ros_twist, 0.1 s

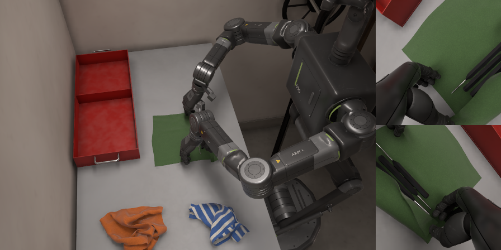R 386 -224 30, -38 -7 -92, 91 15 -39, 16, tips 16 33 123, 21 63 125, 4 64 125, -13 64 122, -28 67 110. L 430 -18 38, -44 10 -89, -87 19 45, 84, tips 14 4 125, 24 -97 127, 3 -94 128, -14 -97 125, -31 -94 108. Base. Camera 622 759 1234, -12 -61 -79, -98 18 0

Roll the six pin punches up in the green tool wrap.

right_twist: {linear: {x: 0.017, y: -0.005, z: -0.013}, angular: {x: 0.12, y: -0.63, z: 0.00}}
right_gripper: {position: 0.030}
right_thumb: {thumb_x: 0.000, thumb_y: 0.000, thumb_z: 0.000}
right_index: {index_x: 0.000, index_y: 0.000, index_z: 0.000}
right_middle: {middle_x: 0.000, middle_y: 0.000, middle_z: 0.000}
right_ring: {ring_x: 0.000, ring_y: 0.000, ring_z: 0.000}
right_little: {little_x: 0.000, little_y: 0.000, little_z: 0.000}
left_twist: {linear: {x: 0.006, y: 0.001, z: 0.011}, angular: {x: -0.06, y: -0.43, z: 0.01}}
left_gripper: {position: 0.096}
left_thumb: {thumb_x: 0.000, thumb_y: 0.000, thumb_z: 0.000}
left_index: {index_x: -0.004, index_y: -0.011, index_z: -0.002}
left_middle: {middle_x: 0.005, middle_y: -0.025, middle_z: -0.008}
left_ring: {ring_x: -0.002, ring_y: -0.011, ring_z: -0.003}
left_little: {little_x: 0.010, little_y: -0.029, little_z: -0.017}
cmd_vel: {linear: {x: 0.000, y: 0.000}, angular: {z: 0.00}}
